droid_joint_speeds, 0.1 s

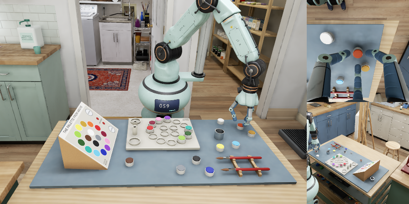R joints -40 31 106 -8 38 -13, 359 313 57, 0 0 -100, 51 86 0, 43, tips 0 -30 146, 26 15 147, -26 15 147. Torso joints 285. Base. Camera 1213 -171 591, -89 7 -45, 6 100 3

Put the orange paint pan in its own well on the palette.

[0.01, 0.15, -0.01, -0.02, -0.14, 0.02, 0.69, 0.000, 0.000, 0.000, 0.000, 0.000, 0.000, 0.000, 0.000, 0.000, 0.000, 0.000, 0.000, 0.00]
